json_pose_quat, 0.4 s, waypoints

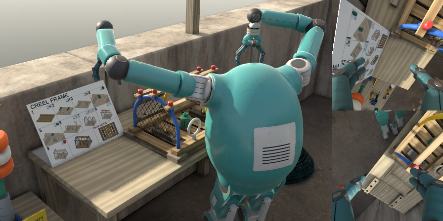R 350 -177 343, 1 1 -100, 31 95 1, 98, tips 0 -59 145, 12 57 147, -12 57 146. L 340 547 336, 0 1 -100, -63 -78 -1, 99, tips 0 59 146, 12 -58 147, -12 -58 147. Base. Camera -1253 739 955, 86 -25 -44, -28 -96 0
{"right": {"position": [0.350, -0.177, 0.343], "rotation": [0.003, 0.159, 0.987, 0.004], "gripper": 0.098, "thumb": [0.000, -0.059, 0.145], "index": [0.012, 0.057, 0.147], "middle": [-0.012, 0.057, 0.146]}, "left": {"position": [0.340, 0.547, 0.336], "rotation": [0.006, -0.942, 0.335, 0.001], "gripper": 0.099, "thumb": [0.000, 0.059, 0.146], "index": [0.012, -0.058, 0.147], "middle": [-0.012, -0.058, 0.147]}, "base": [0.000, 0.000, 0.000]}

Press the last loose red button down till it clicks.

{"right": {"position": [0.339, -0.203, 0.336], "rotation": [-0.001, 0.159, 0.987, 0.001], "gripper": 0.100, "thumb": [0.000, -0.060, 0.145], "index": [0.012, 0.058, 0.146], "middle": [-0.012, 0.058, 0.146]}, "left": {"position": [0.340, 0.547, 0.335], "rotation": [0.006, -0.942, 0.335, 0.002], "gripper": 0.100}}
